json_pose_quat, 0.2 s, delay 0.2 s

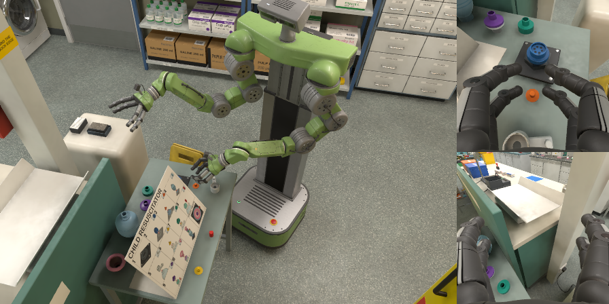R 588 -442 368, 93 -24 -28, -25 -97 0, 126, tips 18 -74 147, 18 74 147, -18 74 147, -18 -74 147. L 483 -154 91, 50 -63 -59, -78 -62 0, 30, tips 18 23 146, 18 -23 146, -18 -22 146, -18 22 146. Base. Camera 1248 571 1392, -55 -39 -74, -58 81 0
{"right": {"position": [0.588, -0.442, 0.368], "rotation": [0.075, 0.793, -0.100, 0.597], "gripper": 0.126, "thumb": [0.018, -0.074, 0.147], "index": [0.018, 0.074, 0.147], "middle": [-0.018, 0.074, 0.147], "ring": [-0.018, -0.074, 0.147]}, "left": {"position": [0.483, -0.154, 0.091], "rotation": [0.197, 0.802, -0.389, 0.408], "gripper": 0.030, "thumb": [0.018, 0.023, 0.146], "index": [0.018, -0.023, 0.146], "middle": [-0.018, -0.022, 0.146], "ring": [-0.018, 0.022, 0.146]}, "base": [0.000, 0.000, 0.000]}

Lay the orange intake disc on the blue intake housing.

{"right": {"position": [0.587, -0.442, 0.368]}, "left": {"position": [0.484, -0.156, 0.078], "gripper": 0.029, "index": [0.018, -0.023, 0.147], "middle": [-0.018, -0.023, 0.147], "ring": [-0.018, 0.023, 0.147]}}
